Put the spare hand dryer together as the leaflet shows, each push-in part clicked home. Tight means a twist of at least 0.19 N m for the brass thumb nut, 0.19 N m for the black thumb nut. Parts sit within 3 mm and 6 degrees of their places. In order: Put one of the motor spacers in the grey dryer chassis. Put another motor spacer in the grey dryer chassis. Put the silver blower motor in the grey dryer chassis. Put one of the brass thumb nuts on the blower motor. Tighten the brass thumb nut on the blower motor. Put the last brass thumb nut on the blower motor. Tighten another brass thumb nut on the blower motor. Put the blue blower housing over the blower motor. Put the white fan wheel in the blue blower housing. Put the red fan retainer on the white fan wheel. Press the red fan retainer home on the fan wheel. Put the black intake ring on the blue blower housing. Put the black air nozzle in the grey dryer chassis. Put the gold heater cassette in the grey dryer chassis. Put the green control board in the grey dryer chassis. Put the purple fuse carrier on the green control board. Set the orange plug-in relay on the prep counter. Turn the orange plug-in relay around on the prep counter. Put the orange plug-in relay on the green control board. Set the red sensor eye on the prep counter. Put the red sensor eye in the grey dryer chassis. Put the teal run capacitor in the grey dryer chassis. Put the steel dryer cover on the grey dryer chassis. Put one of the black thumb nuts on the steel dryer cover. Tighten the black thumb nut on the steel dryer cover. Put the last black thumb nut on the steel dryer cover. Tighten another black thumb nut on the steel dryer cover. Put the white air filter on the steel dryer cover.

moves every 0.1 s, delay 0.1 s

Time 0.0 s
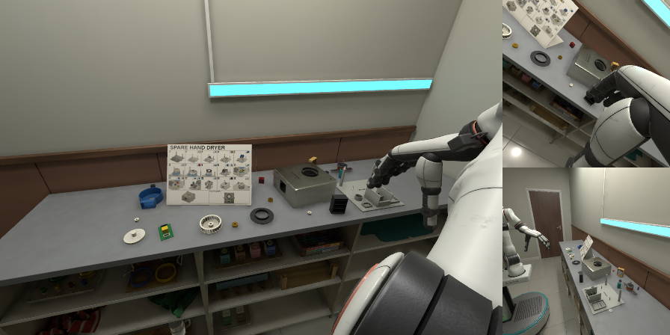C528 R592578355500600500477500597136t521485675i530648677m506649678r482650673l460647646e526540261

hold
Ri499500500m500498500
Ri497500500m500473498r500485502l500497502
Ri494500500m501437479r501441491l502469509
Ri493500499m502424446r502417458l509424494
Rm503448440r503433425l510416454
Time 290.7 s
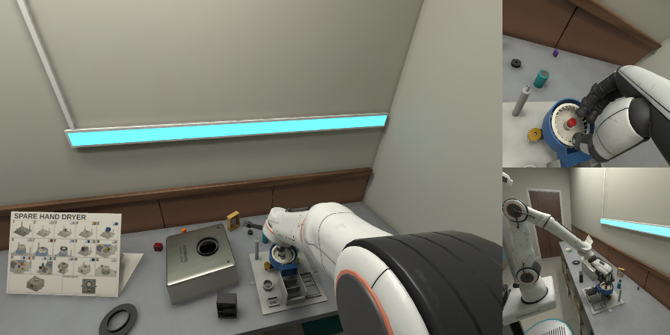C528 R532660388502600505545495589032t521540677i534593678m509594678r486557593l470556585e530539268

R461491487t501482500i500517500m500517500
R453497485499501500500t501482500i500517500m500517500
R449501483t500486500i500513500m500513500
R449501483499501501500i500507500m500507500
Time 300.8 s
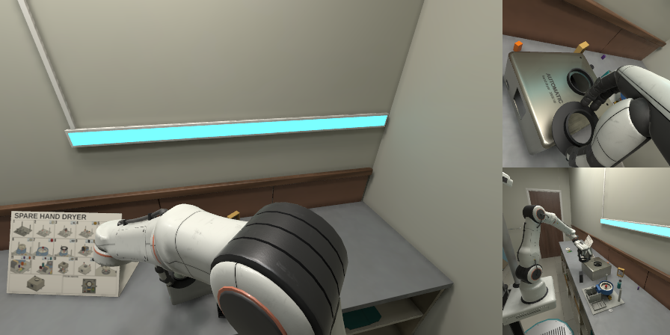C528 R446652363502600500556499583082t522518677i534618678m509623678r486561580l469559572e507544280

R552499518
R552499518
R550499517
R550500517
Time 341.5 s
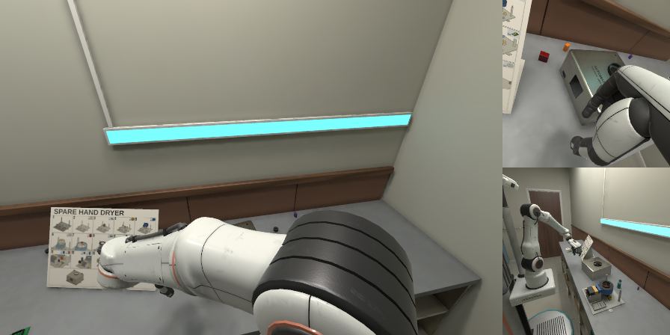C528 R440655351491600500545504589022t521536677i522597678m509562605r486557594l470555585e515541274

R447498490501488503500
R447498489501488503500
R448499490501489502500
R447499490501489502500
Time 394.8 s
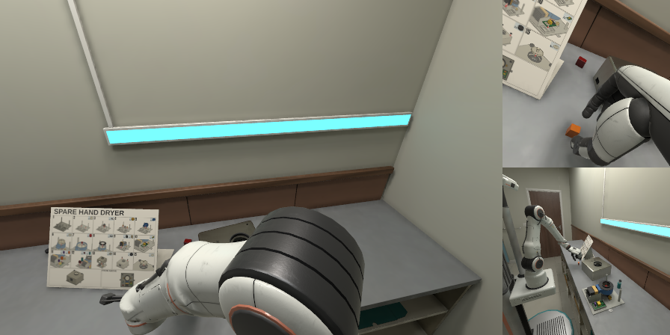C528 R436675353487599510513492599022t521536676i521596678m509562605r486557594l469555585e509543277

R500514507500504500500
R501514503
R501511501
R501508500
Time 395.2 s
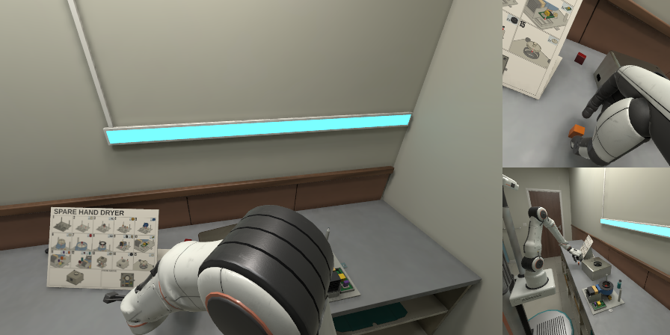C528 R435681356487599510517492598022t521536676i521596678m509562605r486557594l469555585e504545280

hold
hold
hold
Rt500505500i500497500
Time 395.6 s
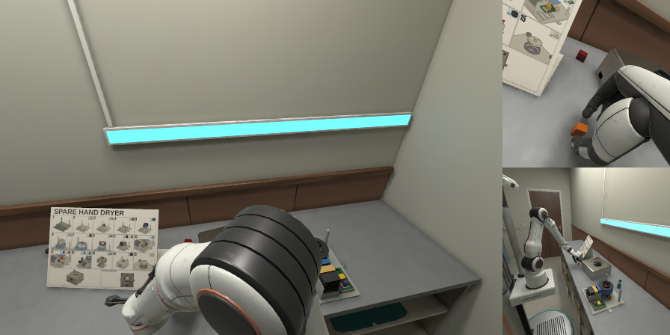C528 R435683356487599511517492598022t521536676i521596678m509562605r486557594l469555585e502546281

hold
Ri500497500
Rt500504500i500497500
Ri500497500
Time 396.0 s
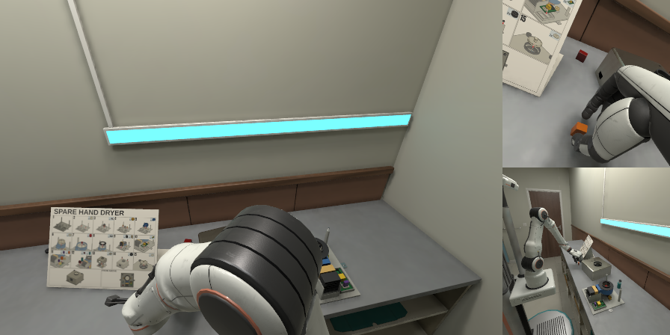C528 R435683356487599511517492598014t521542676i522593678m509562605r486557594l469555585e502546281

Rt500503500i500497500
Rt500503500i500497500
Rt500504500i500496500
hold
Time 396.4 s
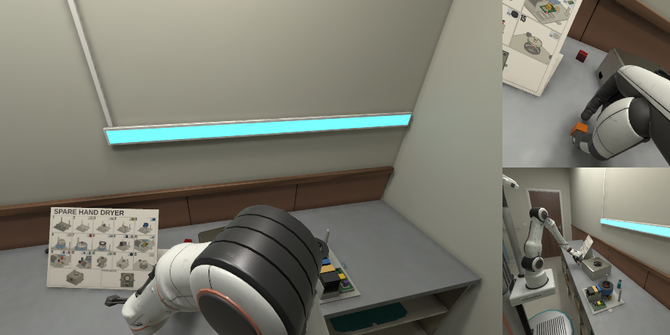C528 R435683356487599511517492598009t522545676i522590678m509562605r486557594l469555585e502546281

Rt500504500i500496500
Rt500504500i500496500
Ri500496500
Rt499504500i500496500
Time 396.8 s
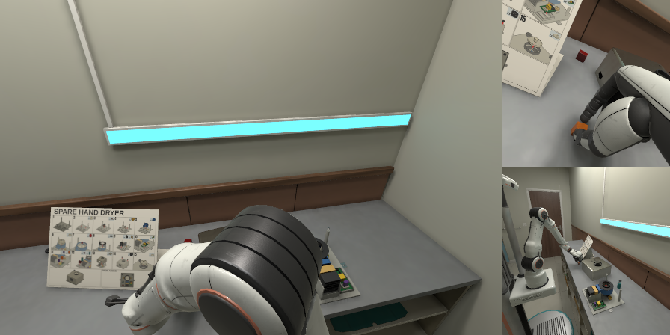C528 R435683356487599511517492598002t522550676i522585678m509562605r486557594l469555585e502546281

Ri500496500
Rt500503499i500496499r500500499
Rt501512496i502488496m500500497r500501496l501501497
Rt503521492i504479492m500500495r500500496l501501496
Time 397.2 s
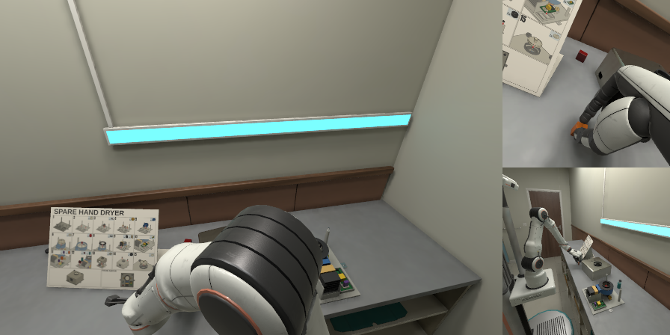C528 R435683356487599511518492598000t521552677i522583678m509562605r486557593l469555585e502546281

Rt503523491i504478491r500500496
Rt502520493i503481493m500500495r500500496l501501496
Rt500512496i502486495m500500496r500500496
Rt500512496i503485494m500500496r500501496l501501497
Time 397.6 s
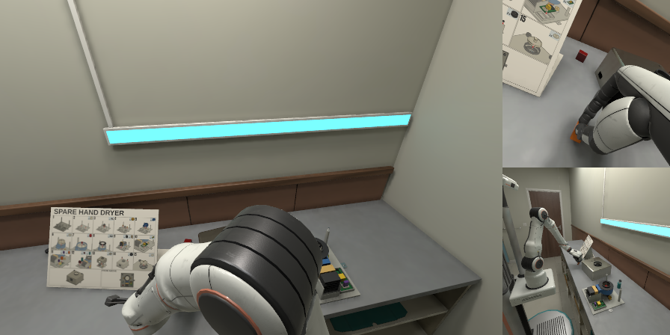C528 R435683356487599511518492598000t523559674i523578677m509563598r486557587l470557579e502546281

Rt500512496i503484494m500500496r500501496l500501497
Rt501514495i503483493m500500496r499501496l500501497
Rt500507498i501491497m500500499r500500499l500500499
Rt500499500i499500500m500500503r500499502l500499502
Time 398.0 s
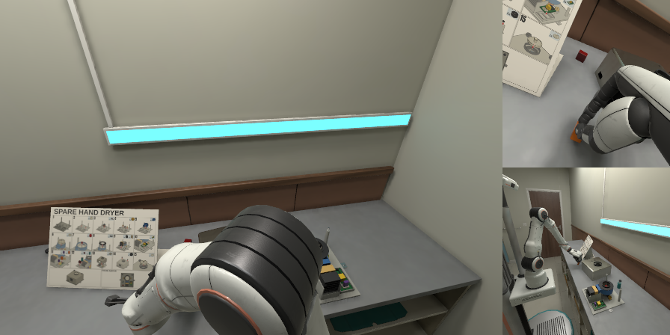C528 R435683356487599511518492598000t523559674i524578677m509563594r486558583l470558575e502546281

Ri500501500m500500503
Rt500498500i500502500r500500502l501500502
Rt500497500i500502500
Rt500496500i500502500
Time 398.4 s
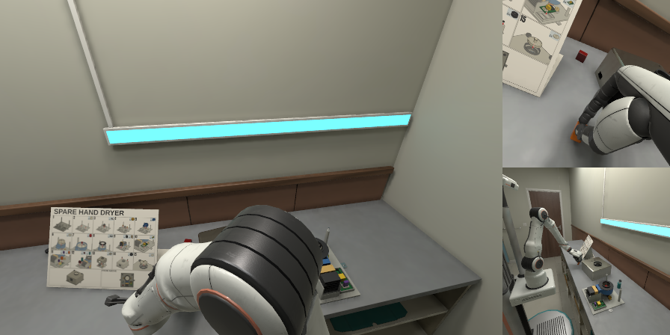C528 R435683356487599511518492598000t523558674i523580677m509563597r486557586l470557578e502546281

Rt500488501i499510500m500500503r500500503l500499502
Rt499482502i498519500
Rt499485502i498517501m500500503r499500503l500499502
Rt499491501i499507501m500500503r499500503l500500502
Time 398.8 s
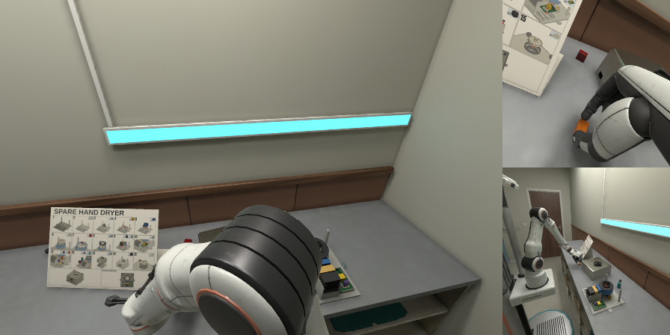C528 R435683356487599511517492598015t522542676i522595677m509563599r487557589l470556580e502546281

Rt500496500i500499500m499500503r500500503l500500502
Ri500497500m499500503r500500503l500500502
Rm500500503r500500503l501500502
Rl501500502
Rm500500502
